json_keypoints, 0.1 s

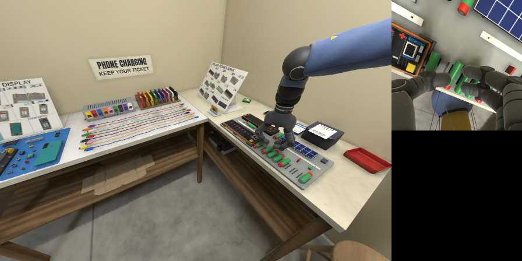R 689 -121 49, 0 -7 -100, -23 -97 7, 16, tips 0 -20 159, 15 19 161, -15 18 160. Camera 136 29 475, 74 31 -60, 38 -92 0
{"arm": {"points": [689.0, -112.3, 168.8, 693.5, -103.1, 47.9, 685.0, -138.4, 50.3], "thumb": [0.0, -20.5, 158.8], "index": [15.2, 18.9, 160.6], "middle": [-15.2, 17.9, 159.5]}}

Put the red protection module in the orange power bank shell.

{"arm": {"points": [676.9, -151.6, 168.7, 678.1, -141.3, 47.7, 681.5, -177.5, 50.2], "thumb": [0.0, -20.3, 158.8], "middle": [-15.2, 18.2, 159.6]}}
